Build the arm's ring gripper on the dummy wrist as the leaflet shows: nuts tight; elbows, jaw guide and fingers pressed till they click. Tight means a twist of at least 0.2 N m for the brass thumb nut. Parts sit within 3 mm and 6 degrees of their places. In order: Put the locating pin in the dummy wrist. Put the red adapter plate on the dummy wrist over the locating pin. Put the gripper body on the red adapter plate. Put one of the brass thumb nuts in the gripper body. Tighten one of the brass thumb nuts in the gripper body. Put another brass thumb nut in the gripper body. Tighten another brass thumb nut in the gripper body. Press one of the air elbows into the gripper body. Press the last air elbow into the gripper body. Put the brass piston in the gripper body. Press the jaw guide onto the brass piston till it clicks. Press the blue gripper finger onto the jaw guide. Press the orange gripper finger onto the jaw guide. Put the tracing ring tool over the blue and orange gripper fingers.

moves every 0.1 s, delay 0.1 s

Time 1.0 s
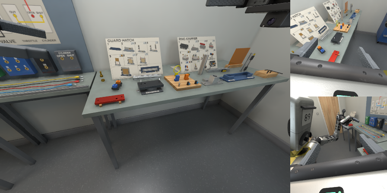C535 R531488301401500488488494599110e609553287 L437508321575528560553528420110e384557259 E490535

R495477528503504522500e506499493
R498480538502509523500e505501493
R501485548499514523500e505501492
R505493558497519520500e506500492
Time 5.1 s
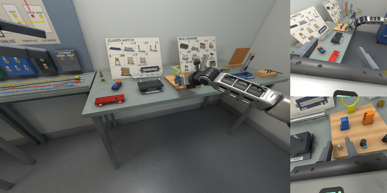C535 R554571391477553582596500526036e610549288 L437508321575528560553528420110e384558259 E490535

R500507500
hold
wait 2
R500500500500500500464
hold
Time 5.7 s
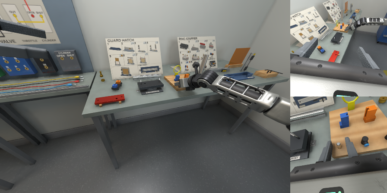C535 R554574391477553582596500526036e609551288 L437508321575528560553528420110e384558259 E490535

hold
hold
hold
hold
R500490500
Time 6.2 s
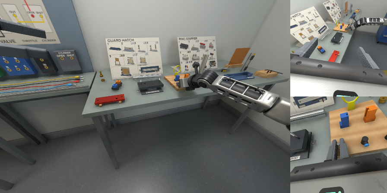C535 R554574391477553582596500526008e609551288 L437508321575528560553528420110e384558259 E490535

R499479500
R492466500
R482459500500498500500
R465460499500495500500
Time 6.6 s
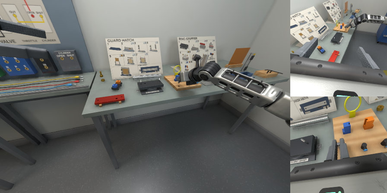C535 R551563391477553582596500527008e609548289 L437508321575528560553528420110e384558259 E490535

R450468499500493500500
R441477499500492500500
R438485499500492500500
R437495499500492500500
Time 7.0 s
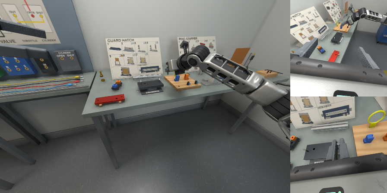C535 R529550390468553579593500537008e599545299 L437508321575528560554528420110e384558259 E490535

R437506499500491500500
R442519498501492500500
R451528498501493501500
R471528499
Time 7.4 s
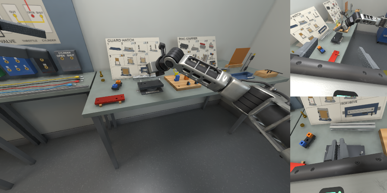C535 R503555390459553575588500548008e583546308 L437508321575528560554528420110e384558259 E490535

R490521500
R500513499
R500507499
hold
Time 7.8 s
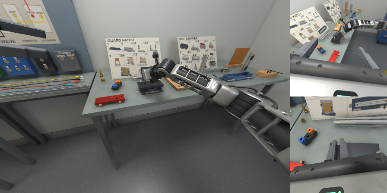C535 R498563389457552574587501550008e579550309 L437508321575528560553528420110e384558259 E490535

hold
hold
R501503501
R501506501
R500508500
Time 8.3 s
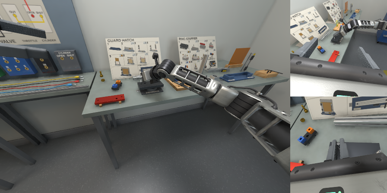C535 R498564389457552574587500550008e579551309 L437508321575528560554528420110e384558259 E490535

R500507500
hold
hold
R500500500
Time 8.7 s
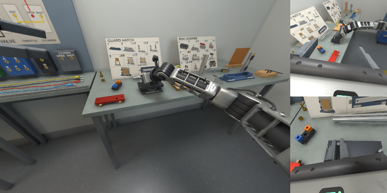C535 R498567390457552574587500550008e580552308 L437508321575528560553528420110e384558259 E490535

hold
R500501500
R500504500
R500507500
R500506500
hold
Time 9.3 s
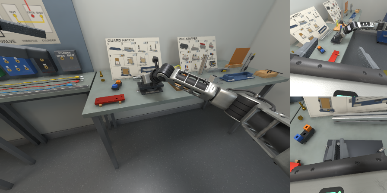C535 R498568390457552574587500550008e580553308 L437508321575528560553528420110e384558259 E490535

R500502500499499499500
hold
hold
R500502500500500500511
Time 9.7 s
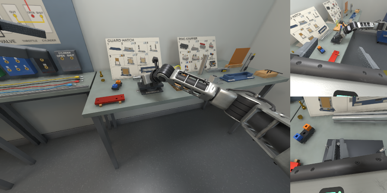C535 R498568390457553573586500551008e580553308 L437508321575528560553528420110e384558259 E490535

hold
hold
R500499500
R501498499
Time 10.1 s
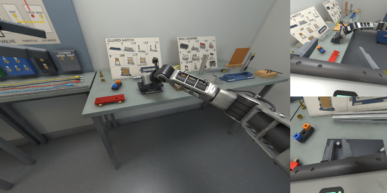C535 R498569390457553573586500551019e580553308 L437508321575528560553528420110e384558259 E490535

R505493492
R510488485500501500500
R514483479
R518481476499503500500
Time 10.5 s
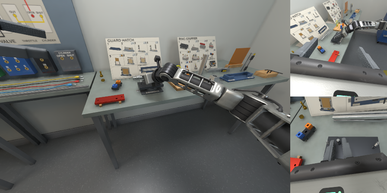C535 R501565385458553574587500550019e583552307 L437508321575528560553528420110e384558259 E490535

R528481474499508500500
R537483473499514499500
R543484474499517499500
R545485475499518500500
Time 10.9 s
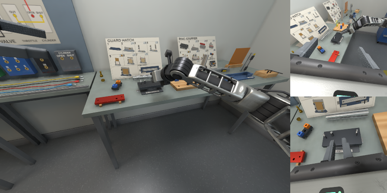C535 R517556372472553580594500534019e596548301 L437508321575528560553528420110e384558259 E490535

R547487475499519500500
R544488477500518500500
R528493486500512499500
hold
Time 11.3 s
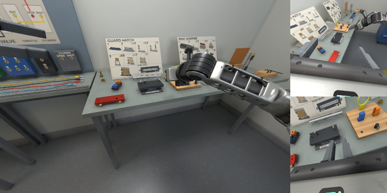C535 R533552363490553584599500512019e603546296 L437508321575528560553528420110e384558259 E490535

hold
hold
R500500500
R500497500e500500500 L500497500e500497500
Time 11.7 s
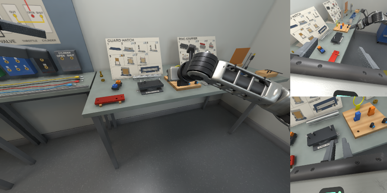C535 R534552363492554584600500510019e603545295 L437508321575528560553528420110e384558259 E490535

R500491500e500495500 L500491500e500491500
R500486500e500487500 L500485500e500485500
R500480500e500481500 L500480500e500481500
R500476500e500478500 L500476500e500477501
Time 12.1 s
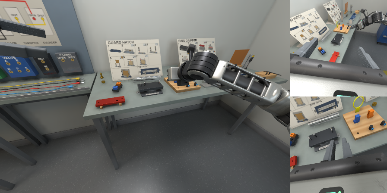C535 R534551363492554584600499510019e603547296 L437508321575528560553528420110e384558259 E490535

R500473500e500476501 L500473500e500474502
R500474500e500477500 L500475500e500476502
R500478500e500478500 L500478500e500478500
R500480500e501479499 L500480500e500479499
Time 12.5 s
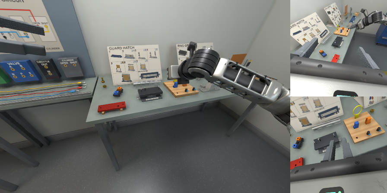C535 R534550363492554584600500510019e603547296 L437506321575528560553528420110e384557260 E490535

R500478500e501478499 L500478500e500478500
R500477500e501478499 L500478500e500478500
R500477500e501478500 L500477500e500477500
R500479500e501478499 L500478500e500478499
